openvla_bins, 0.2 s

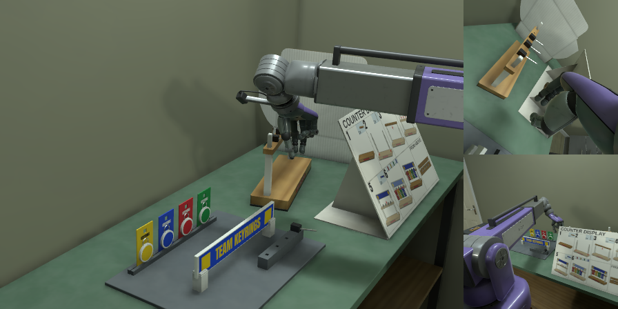R 148 -10 1434, 11 95 28, 49 -30 82, 23, tips 15 29 122, 24 67 123, 6 67 123, -9 31 78, -18 32 70. Base. Camera 697, 2 -93 -36

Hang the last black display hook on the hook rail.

127 154 103 129 133 129 64 128 128 128 128 128 128 128 128 128 128 128 128 128 128 128 128 128 128
